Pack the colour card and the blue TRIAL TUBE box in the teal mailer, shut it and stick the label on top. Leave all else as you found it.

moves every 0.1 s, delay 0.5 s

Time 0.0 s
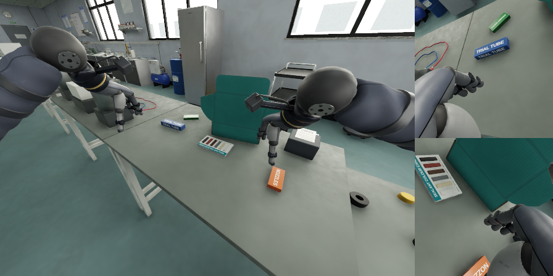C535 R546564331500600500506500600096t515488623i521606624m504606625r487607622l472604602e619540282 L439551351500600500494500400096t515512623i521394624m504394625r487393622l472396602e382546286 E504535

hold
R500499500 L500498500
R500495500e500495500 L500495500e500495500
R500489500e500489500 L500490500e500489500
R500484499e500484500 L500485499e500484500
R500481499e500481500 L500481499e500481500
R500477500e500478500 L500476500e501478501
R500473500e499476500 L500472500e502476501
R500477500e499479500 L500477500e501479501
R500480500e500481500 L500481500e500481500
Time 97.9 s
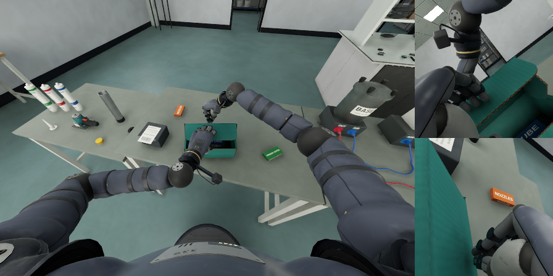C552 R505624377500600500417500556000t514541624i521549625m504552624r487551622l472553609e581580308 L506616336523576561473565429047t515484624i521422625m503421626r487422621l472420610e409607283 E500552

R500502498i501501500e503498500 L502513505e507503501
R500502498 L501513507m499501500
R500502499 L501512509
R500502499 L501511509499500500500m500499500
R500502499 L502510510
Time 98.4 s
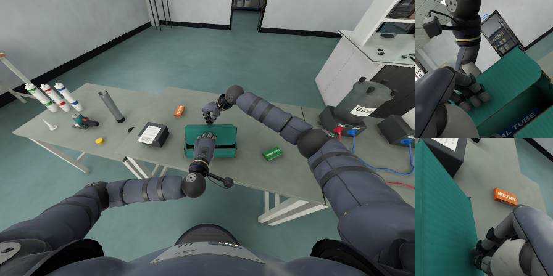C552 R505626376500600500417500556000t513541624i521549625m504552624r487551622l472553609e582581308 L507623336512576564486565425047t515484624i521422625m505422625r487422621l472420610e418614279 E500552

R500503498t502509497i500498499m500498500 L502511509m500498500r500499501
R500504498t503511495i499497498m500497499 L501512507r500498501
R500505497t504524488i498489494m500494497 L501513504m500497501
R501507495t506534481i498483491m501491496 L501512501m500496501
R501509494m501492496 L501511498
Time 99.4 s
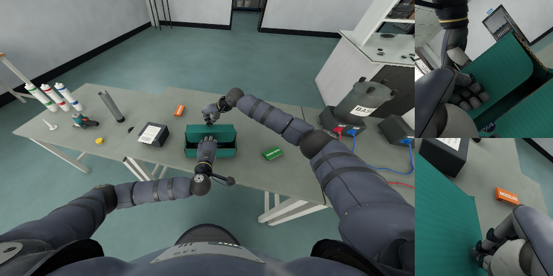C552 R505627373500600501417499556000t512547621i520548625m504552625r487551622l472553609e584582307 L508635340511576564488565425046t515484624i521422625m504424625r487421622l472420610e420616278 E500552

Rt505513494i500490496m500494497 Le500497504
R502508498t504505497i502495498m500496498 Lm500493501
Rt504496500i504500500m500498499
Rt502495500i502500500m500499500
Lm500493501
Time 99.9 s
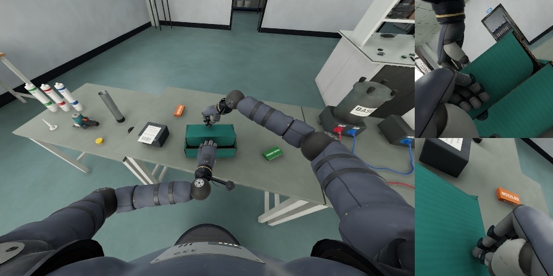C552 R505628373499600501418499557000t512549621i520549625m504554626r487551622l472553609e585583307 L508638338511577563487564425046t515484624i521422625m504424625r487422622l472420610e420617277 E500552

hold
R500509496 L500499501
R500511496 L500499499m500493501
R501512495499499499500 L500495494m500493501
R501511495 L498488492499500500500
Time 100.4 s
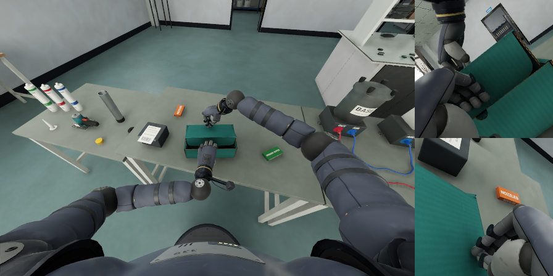C552 R505629373499600501418499557000t512545621i522550625m503554626r487551622l472553609e585583306 L508639338511577563488564424046t515484624i521422625m504424625r487422622l472420610e419616277 E500552

R501511495m501499500 L493479494496500501500m500493500
L487471499492500502500
Rt502500501m501499499 L481467505488499502500m499494500e488484515
Ri500499500m500499499 L479466510486499502500m499496500e488480520
L482471516487500502500m499502500
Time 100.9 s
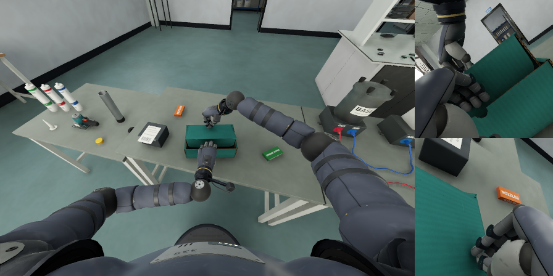C552 R505630373499600501418499557000t512544621i522550625m503553626r487551622l472553609e585583306 L508638336511577563487564424046t515484624i521422625m504423626r487422622l472420610e419617276 E500552

Rt501501500 L486479522491501502500m500505499
L492490528495500501500m500505500
L497501527
L500512514
L501520499e497504494
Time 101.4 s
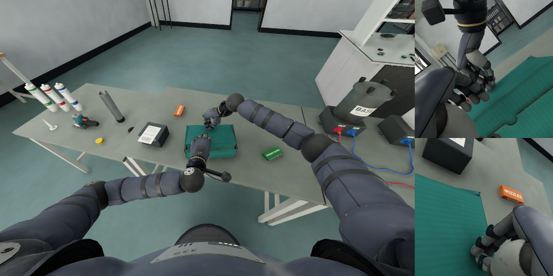C552 R505631372500600501417499556000t513543622i523550625m504553625r487551622l472553609e585584306 L500623337508588548487548414050t515484624i521422625m504416626r487422622l472420610e413609284 E500552

L501524491
R500502498 L500523490
R500496498i499500500 L501523492
R502488498 L501521494
R508478497501500502500 L501518496
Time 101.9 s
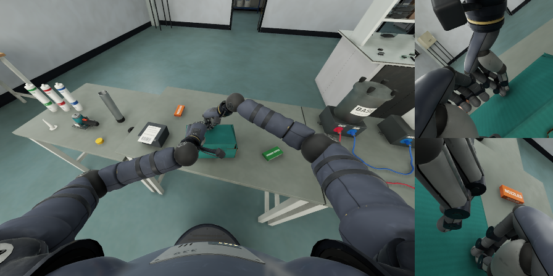C552 R505631371500600501417499556000t513543622i523550625m504553625r487551622l472553609e585584305 L497623347507591541486542410047t515484624i521422625m504422626r487422622l472420610e412606286 E500552

R516473494503500504500 L501515497
R529476489505500507500t501498501i500501500m500501500r500502500l500502500 L501512498m501502499
R540481484506500509500t501493501i500506500m500504500r500506500l500505500 L502510499
R545484482506500511500t501490501i501510501m500506500r500508500l500508500
R546485483507500511500t502493501i501509502m500504500r500506500l500506500e548497462 L501504499m501504500
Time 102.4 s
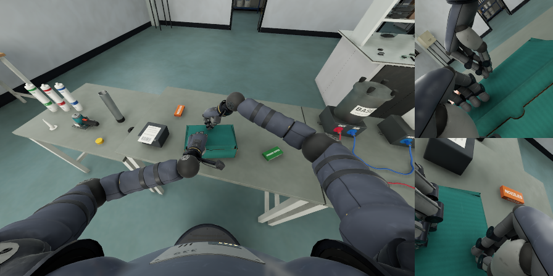C552 R506628371500600500417500556000t513544622i522551626m504553625r487551622l472553609e588582305 L498635343507590542486543411048t515484624i521422625m503421626r487422622l472420610e412611280 E500552

R545486484507500511500t501493501i500509501m500506500r500506500l500507500 L501497500
R544485484506499510500t501496501i499505499m500504500 L499487500498502500500m501505500e496492507
R542486483506499510500t501496501i499510500m500505500r500505500l500505500 L491473501499505500500m500504500e484483509
R538487484506500509500t501498501i500506498m500502500r500502500l500502500 L480463503500508500500m500500501e470475507
R527491488504500507500t500498500i500506499m500503500r500503500l500503500 L470460504500512500500m499498500e457466502
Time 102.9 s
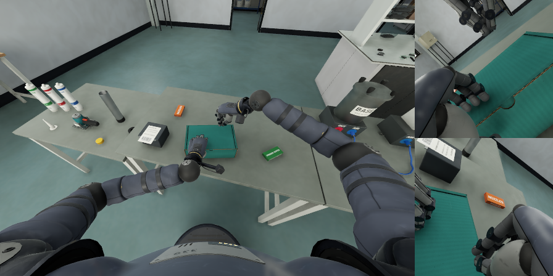C552 R524616364484598511419481555004t513536623i522553627m504557625r487557621l472559609e611582290 L498638343507590543486544411049t515484624i521421625m504419625r487422622l472420610e412612279 E500552

R516494494502500504500 L464460506500515500500e449457496
R507498498t500499500 L463462507500516500500m500499500e449452490
L466465506500515500500
R500500500500500500500 L475473503500511500500
L485482502500507499500
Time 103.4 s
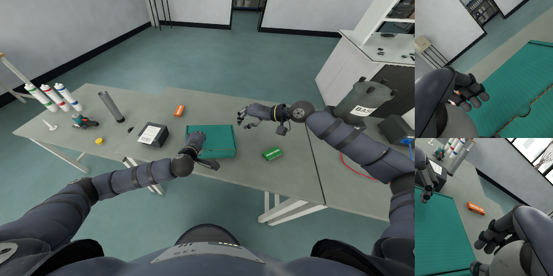C552 R545609355467592523424460552018t515530624i521563626m504563625r487563621l472565609e628578269 L492626343510591541478542412046t515484624i521422625m504424625r487422622l472420610e400602282 E500552

L494492501
hold
hold
hold
hold
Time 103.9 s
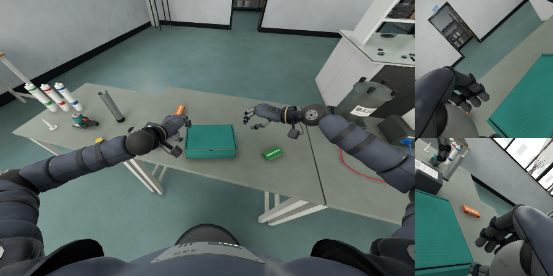C552 R548607354465591524425458551021t515529624i521565626m504565625r487565621l472567609e629577267 L476609345520590538457543420047t515484624i521422625m504422625r487422622l472420610e381581276 E500552

L499501499t500499500
L493504499501499500500i500501500
L485507499502498500500t500498500i500502500m500502500r500502500l500502500
L472512499503497498500t500495500
L461516498505495497500t500497500i500503500m500503500r500503500
L454520497506494497500t500495500l500502500
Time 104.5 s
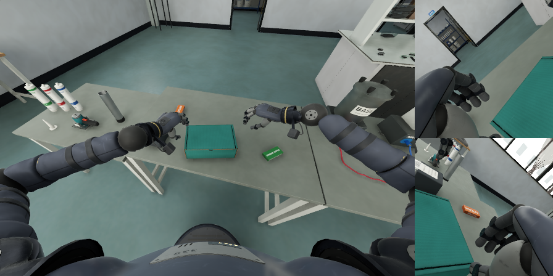C552 R548608354465591524425458551021t515529624i521565626m504565625r487565621l472567609e629577268 L475607346521590537456543421047t515484624i521422625m504422625r487422622l472420610e380580276 E500552

L452521498507494497500t501489498i500506499m500503499r500503500l500503500
L452521498507494497500t500499500i500501500m500501500
L453521498507494498500t500495499i500503500m500503500r500503500l500503500e489490467
L453521498507494498500t500504501i500501501
L453521498506494498500t500498500i500501500m499500500r500502500l500502500
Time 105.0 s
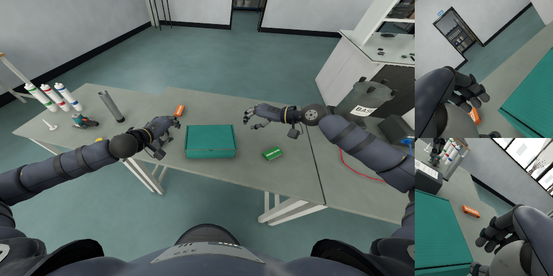C552 R548608354465591524425458551021t515529624i521565626m504565625r487565621l472567609e629577267 L462613345521587544462549421040t515480624i521425625m504425625r487425622l472422609e372578260 E500552

L454521497506494498500t500502500i500501500m500501500
L457520497506495498500t500497500i500502500
L468515498505496498500t500502500i500501500m500502500
L480510499503497499500t500497500i500501500m500501500
L491504500t500502500
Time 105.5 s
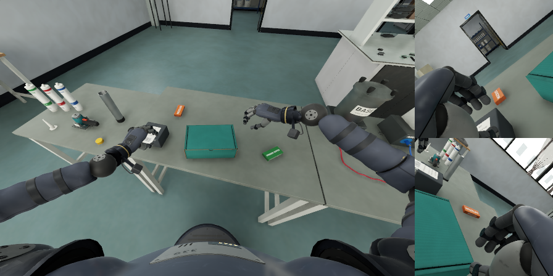C552 R548608354465591524425458551021t515529624i521565626m504565625r487565621l472567609e629577267 L436624345519580557473560425032t515475624i521429625m504429625r487428622l472426609e367575242 E500552

L497501500
hold
hold
L501506503
L502513507e506516503
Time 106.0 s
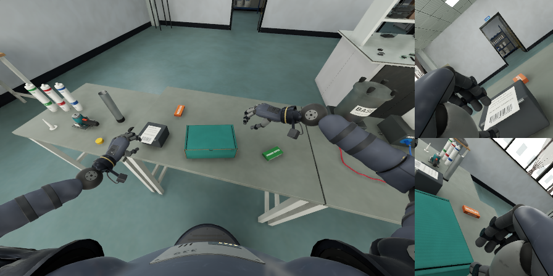C552 R548608354465591524425458551021t515529624i521565626m504565625r487565621l472567609e629577268 L418632344517575564481567428029t515474624i521430625m504430625r487429622l472427609e368577235 E500552

L504517514
L506516520
L506511521
L505504519
L504501515
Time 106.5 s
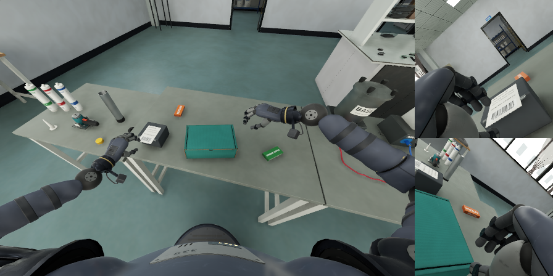C552 R548608354465591524425458551021t515529624i521565626m504565625r487565621l472567609e629577268 L418634345517575564480567428031t515476624i521431625m504430625r487429622l472427609e369581235 E500552

L503500511
L502499506
hold
hold
L500500499t500497500i500503500m500504500r500505500l500504500
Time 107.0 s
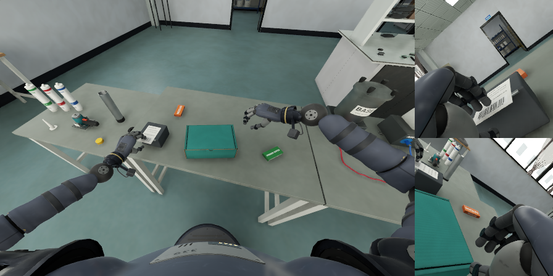C552 R548608354465591524425458551021t515529624i521565626m504565625r487565621l472567609e629577267 L421640355517575564481567428031t515476624i521431625m504430625r487429622l472427609e375592241 E500552

Lt500496500i500504500r500506500
Li500504500m500505500r500506500l500505500
Lt500497500i500504500m500505500r500506500l500505500
Lt500497500i500504500m500505500r500506500l500506500
Lt500497500i500504500m500505500r500506500l500506500
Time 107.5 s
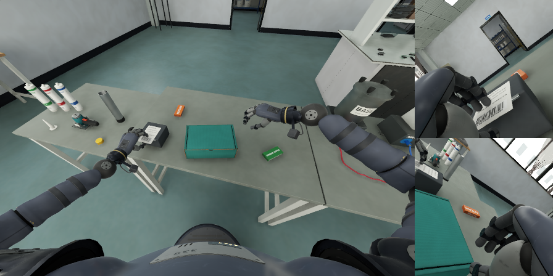C552 R548608354465591524425458551021t515529624i521565626m504565625r487565621l472567609e629577268 L422639357517575564480567428031t515476624i521431625m504430625r487429622l472427609e375592242 E500552

Lt500497500i500504500m500505500r500506499l500506500
Lt500497500i500504500m500505500r500506499l500506500
Lt500496500i500505500m500505500r500506500l501506500
Li500505500m500499500r500505500l501506500
Lt500501500i500505500m500499499l500505500
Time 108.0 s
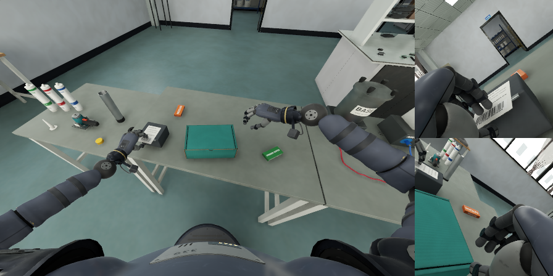C552 R548608354465591524425458551021t515529624i521565626m504565625r487565621l472567609e629577267 L422639357517575564481567428019t515471624i521437625m504438625r487439622l472436610e375592242 E500552

Lr500501500
Lt500495499i500502499m500503500
Lt500490498i500502499m500504500r500502499
Ll500499500
L499497499i499503499m500503499
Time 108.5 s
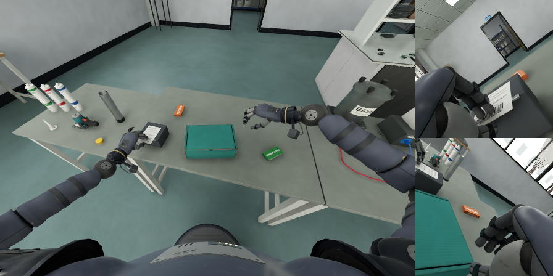C552 R548608354465591524425458551021t515529624i521565626m504565625r487565621l472567609e629577268 L422639357517574565480567428011t515468624i521443626m504441626r487447622l473445610e375592242 E500552

L499494498r501502499
R500500501 L498490497t500495499i500506498m500503499r501503499l500501500
L498485494t500496499i500507498m500503499
L497481490t500496499m500503499r500501500l501502500
L497480488t501494498m500503499
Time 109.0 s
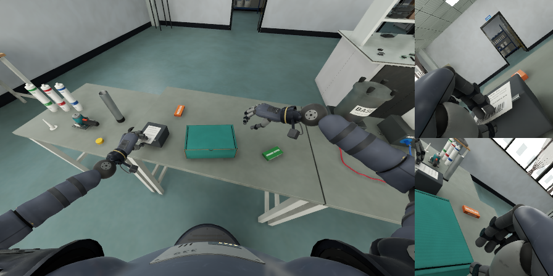C552 R548608354465591524425458551021t515529624i521565626m504565625r487565621l472567609e629577268 L422639357517574565480567428008t515466624i521444626m504442626r487447622l472447610e374592242 E500552

L496478486t501493498i500504499
L496477483r500501500l500501500e487464494
L494473479e486452495
L493470476t500494498i499505498m500503499l500501500
L494466475r500501500
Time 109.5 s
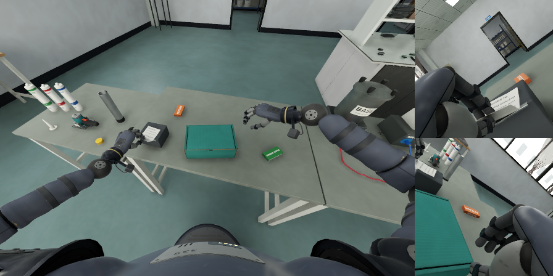C552 R548607354465591524425458551021t515529624i521565626m504565625r487565621l472567609e629577268 L421632354517574565480567428000t515460623i521449624m504446624r488450621l472448610e370582240 E500552

L496465478
L497470485
L498479491r500501500
L498489495
hold
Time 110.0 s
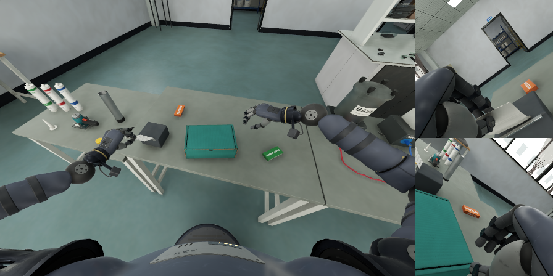C552 R548608354465591524425458551021t515529624i521565626m504565625r487565621l472567609e629577268 L417617343517574565481567428000t515460623i521449625m504447624r488450621l473449610e363553239 E500552

hold
hold
R500502501500498500500i500499500m500499500r500499500l500499500 L508500503500503500500
R499503502500496501500t500501500m501500500r500498500l500498500 L518501506500508500500
R497505503500495501500t501505499i500497499m500499500 L531502510500513500500
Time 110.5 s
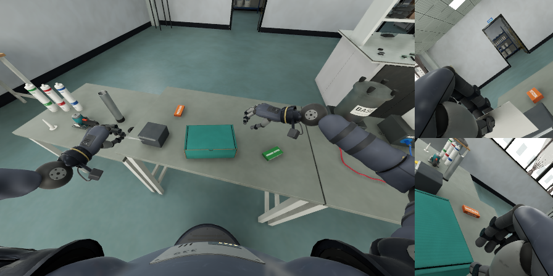C552 R548608354465591524425458551021t515529624i521565626m504565625r487565621l472567609e629577268 L416606336517574565481567428000t515460623i521449625m504447624r488452621l473449610e365534242 E500552

R496506503501494501500t500503500i500497500m500497500r500498500l500498500 L539502513500517500500
R496507504501492501500t500505498i500497499m500498499r500498500 L543501514500518500500
R495508505500490501500t500501500i500498500m500497500r500497500l500497500 L544501515500519500500
R495508506500490501500t500503499 L546500515501520499500
R496509506500491501500t500497501i500500501m500499500l501497500 L546499515501519499500
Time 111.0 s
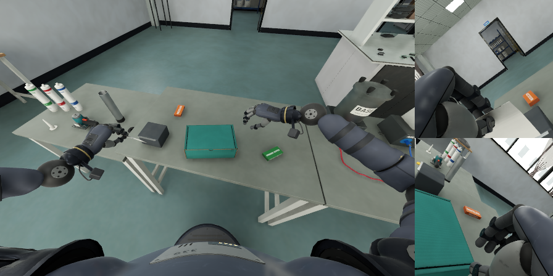C552 R548608355464590523424457548020t515530624i521564626m504565625r487564621l472566609e628579269 L421606338522575563475567430000t515460623i521449625m504447624r488452621l473449610e364543241 E500552

R496509506500491502500t500500501i500499500r500498500 L546500515500519500500
R496508506501490502500t501510497i500494498m500497499r500497500l500498500 L546500515500519500500
R495509506501490501500t500503500i500497500m500496500r500498500 L547501515500519500500
R495509506500490501500t500506498i500496499m500498499r500498500l500498500 L546502515500519500500e532534541
R495509506500490501500t499495502i500502501m500500501 L546501516500519500500
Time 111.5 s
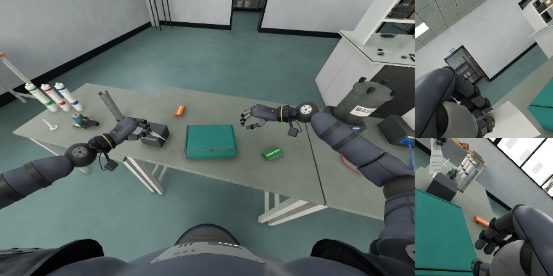C552 R545612357459590517418455535011t515534623i521560625m504561625r487561621l472563609e622585275 L446607345543574552453567442000t515460623i521449625m504447624r488452621l473449610e368575246 E500552

R495509506500490501500t500500501i500499500m500500501r500496500l500495500 L546501516500519500500
R495509505500490501500t501510496i500495498m500497499r500496500 L547501515500520500500t499494498m501504498r500501500
R495508506501490501500t500503501i500496501m500495500r500495500l500495500 L547501515500520500500
R496508505501491501500t500501501i500498501r500496500 L546501516500519500500
R497507504500493501500i500497501m500497501 L545502515500518500500
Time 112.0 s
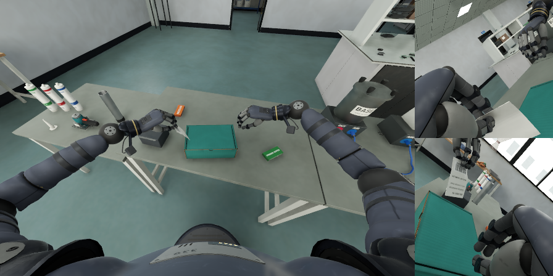C552 R543617360454588510414453519003t515539623i521556624m504558624r487558622l472560609e614589282 L471608353558574534436567462000t515460623i521449625m504447624r488452621l473449610e383592268 E500552

R497505503500494501500t500501500i500498499m500499500 L538501512500515500500
R497504502500495501500t501511496i499492497m500497498 L527500508500510500500
Rt503524489i499486494m500494497 L513500504500505500500
R499500500t504531484i498482492m501492496
Rt503520490i498487494m501496498
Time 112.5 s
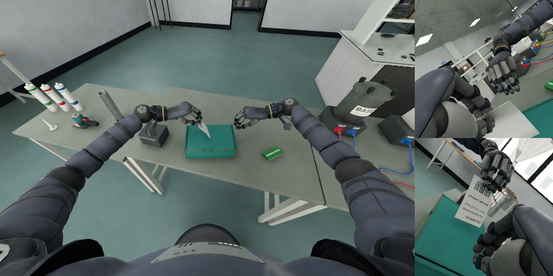C552 R540622363451587502413451503000t515540624i521554626m504554625r487552622l472554610e605591290 L497608360566574510427567488000t515460623i521449625m505448624r488453621l473449610e407596292 E500552

Rt502510496i497492496m500498499
Rt501499500i499497499m499501501
Rt501496501i501498500m499501501 L499505500
Ri501498500 L497512499500501500500
R494501500t501498500 L497516499
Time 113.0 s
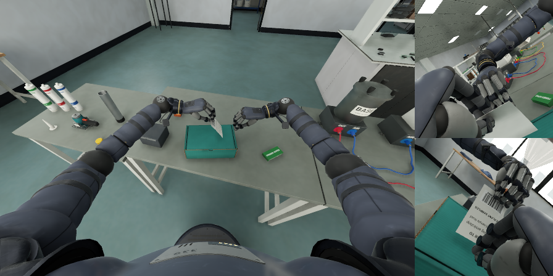C552 R539623364450586499414450498000t514548622i523551625m504551624r487551622l472553610e602591292 L507609363567574501426567498000t515460623i521449625m505448624r488453621l473449610e416595298 E500552

R486502500 L498517500
R477504499 L496518500
R471506498e491503504 L492519499t502491497m500501500r500501500l500501500
R468506498m501500500 L489517500
R468505499t501501500i500498499 L487517500
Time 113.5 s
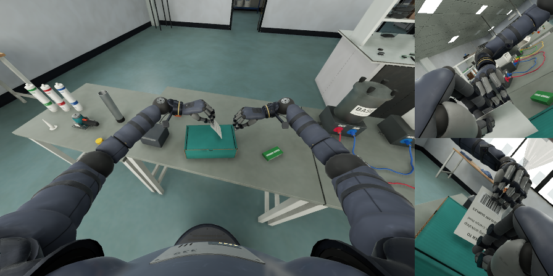C552 R539623364450586499414450498000t513543623i522552626m503553625r487551622l472553610e601591293 L506612363567574501426567499000t515460623i521449625m505448624r488453621l473449610e417596297 E500552

R471508498 L487518500m500502499
R475511499500501500500 L488518500
R482514499 L489517500
R490515499 L491517499
R496514499t502502500i499498499 L492514499
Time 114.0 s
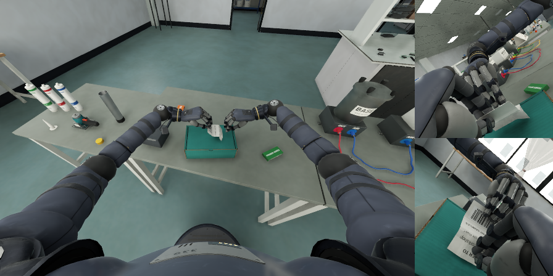C552 R525626363450586499414450498000t514542622i522552626m504553625r487551622l472553610e596593295 L502622363567574501426567499000t515460623i521449625m505448624r487453622l473450610e417599295 E500552

R499512500 L493510500
R500510500 L495506500
R500510500t502503500i499496499m500499499 L498503500t501493498i500504499
R500510500t503514494i499488495m500494497 L499500500t500497499i500502500m500501500r500501499
Rt504524486i498480491m500490495 L499498500t501500500i500499500m500499500
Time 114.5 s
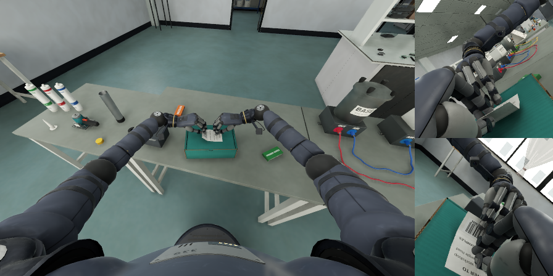C552 R515633363450587499413450499000t514543623i522551625m504553625r487551622l472553610e590597295 L496631363567574501426567499000t515460623i521449625m504448624r487453622l473450610e418601293 E500552

Rt505525484i498479490m501490495r500498500l500499500 L499497501t500501500i500498500m500498500r500499500l500498500
Rt504520488i498483492m501492496r500496500l500496500 L499496501t501499500i500500499m500500499r500501500l500499500
R500507500t505514493i500486494m501494498 Lt501500500i500499500m500499500r500499500l500499500
Rt505510495i502488495m500495498r500498500 Lt501504499i500496500m500496500r500496500l500496500
Rt504505499i502490496m500496499r501498499 Lt501508500i500491501m500491501r500484501l500489500
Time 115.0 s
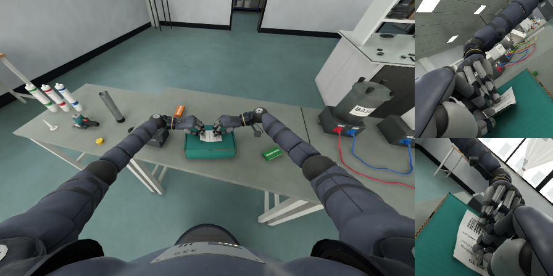C552 R515635363449586500414449499000t514549621i522553626m504554625r487551622l472553610e589598296 L494633363567574501426567499000t514462624i521449625m504448624r487452622l473450610e417602294 E500552

Rt503499501i499494498m500498500 Lt501509500i500491500r500487500l500489500
Rt502497502i499496499r500499499 Lt501508500m500494501r501491499l500494500
Lt501506500i500497500l500494500
Ri499494498 L495498501
L491498501
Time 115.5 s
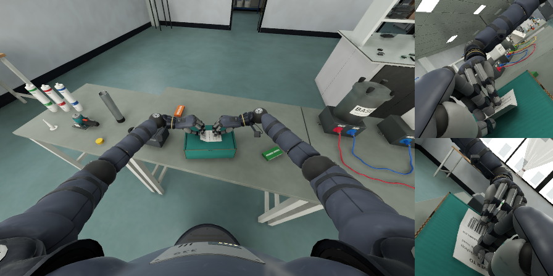C552 R514635363449586500414449499000t513550620i522552625m504554624r487548622l472549610e589598295 L495632363567574501426567499005t514465624i521446625m504445624r487449622l473447610e417601294 E500552

L485497501
L480496501t501503501
L481496501t500498501
L484497501t500495500
L490498501t499495500
